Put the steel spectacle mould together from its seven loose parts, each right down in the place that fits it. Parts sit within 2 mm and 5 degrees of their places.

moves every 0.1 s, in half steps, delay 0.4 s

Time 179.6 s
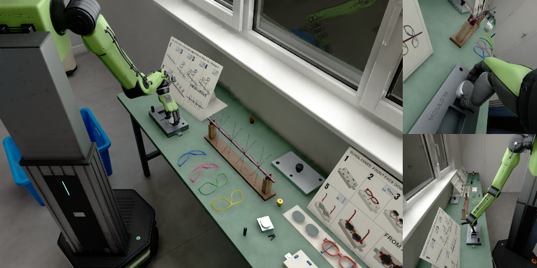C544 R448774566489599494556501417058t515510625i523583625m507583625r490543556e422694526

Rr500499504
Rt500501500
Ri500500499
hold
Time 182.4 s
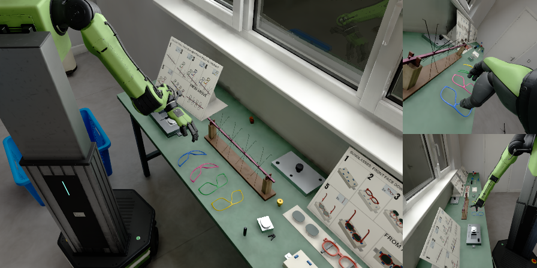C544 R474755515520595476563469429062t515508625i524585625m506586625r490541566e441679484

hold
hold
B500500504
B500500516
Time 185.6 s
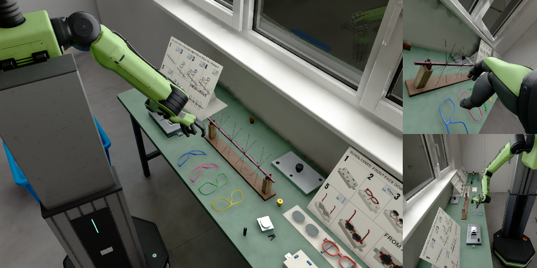C544 R481751512534593488588464468062t515508625i524585625m506586625r490541566e464673474

B423499514
B423499514
B423499515
B425499514
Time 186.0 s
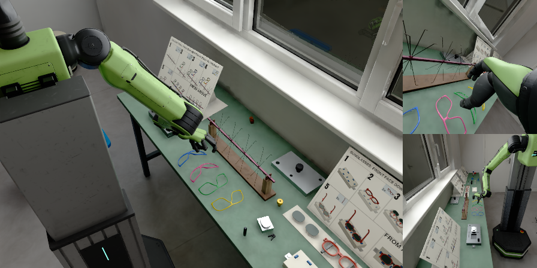C544 R492751488534593489589464471062t515508625i524585625m506586625r490541566e477673450

B427499514
B429499513
B432499513
B436499512
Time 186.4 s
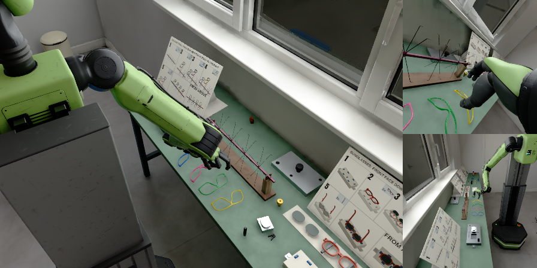C544 R505751464534593491590464475062t515508625i524585625m506586625r490541566e491673426

B440499511
B444499510
B449500509
B454500507
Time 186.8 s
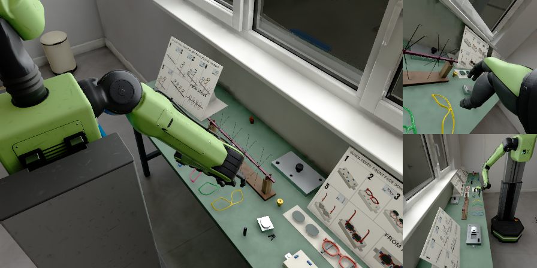C544 R517751444535593492591464479062t515508625i524585625m506586625r490541566e505673404

B459500507
B465500508
B472500506
B478500505
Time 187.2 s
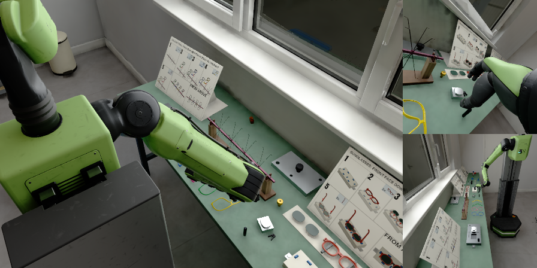C544 R527751427535593493591464481062t515508625i524585625m506586625r490541566e516673387

B484500503
B491500502
hold
hold
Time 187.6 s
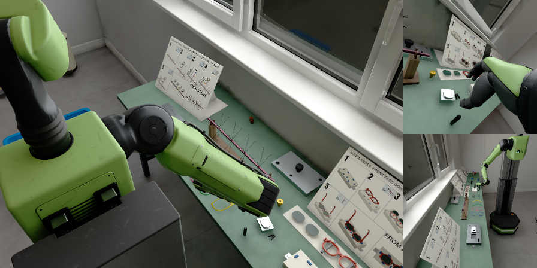C544 R533751418535593494592464483062t515508625i524585625m506586625r490541566e524673376

hold
hold
hold
R512510503501492504500
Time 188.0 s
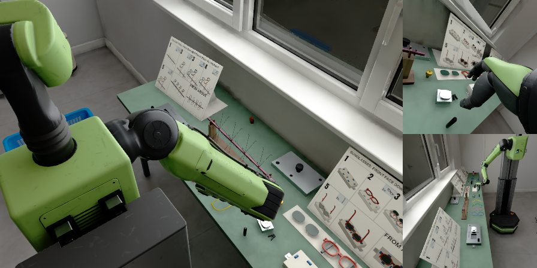C544 R535751416535593494592464483062t515508625i524585625m506586625r490541566e527673373

R522520508500482510500
R531526511501474514500
R531528511501472517500
R532526508499470518500
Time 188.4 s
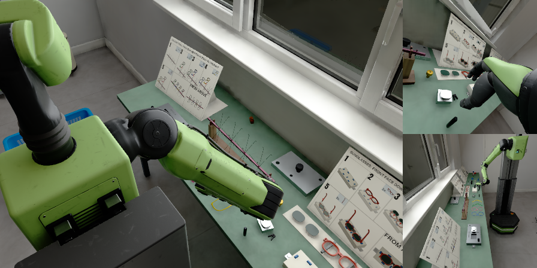C544 R535751416535594494592465483062t515508625i524585625m506586625r490541566e526673373

R528524506499470518500
R524520504499470518500
R520518502496470518500
R516514501496470518500
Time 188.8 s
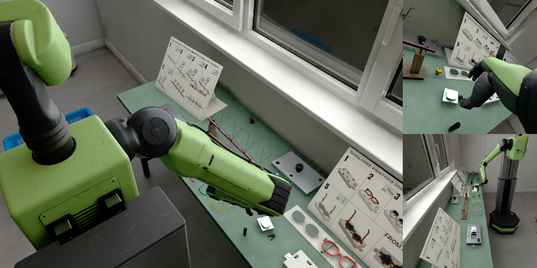C544 R541757418525597499597475500062t515508625i524585625m506586625r490541566e531668372

R514514499496474518500
R512516496497478515500
R508520497498486514500
R505526496
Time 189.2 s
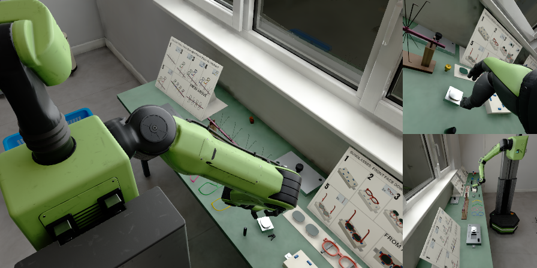C544 R545761419512599502597488522062t515508625i524585625m506586625r490541566e536661372

R500528497501504504500
R499518498
hold
hold
